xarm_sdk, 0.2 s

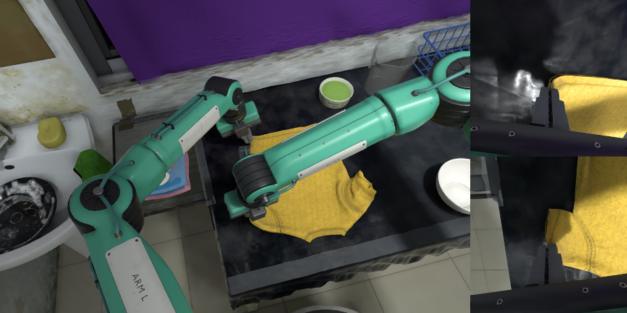R 488 142 813, 11 5 -99, 11 -99 -4, 2. L 713 81 793, -1 -27 -96, -2 -96 27, 2. Base. Camera 205 209 1536, 52 -9 -85, -25 -97 -6
right.set_servo_cartesian([488.2, 142.2, 813.0, -177.8, -6.5, 6.0])
right.set_gripper_position(17)
left.set_servo_cartesian([712.7, 81.1, 793.0, 164.6, 0.3, -1.4])
left.set_gripper_position(16)
base.move(0.0, 0.0, 0.0)

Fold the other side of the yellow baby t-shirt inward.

right.set_servo_cartesian([488.4, 130.7, 826.9, -174.9, -6.5, 5.5])
right.set_gripper_position(19)
left.set_servo_cartesian([712.3, 77.0, 797.9, 167.7, 0.0, -1.4])
left.set_gripper_position(12)
base.move(0.1, 0.0, 0.0)
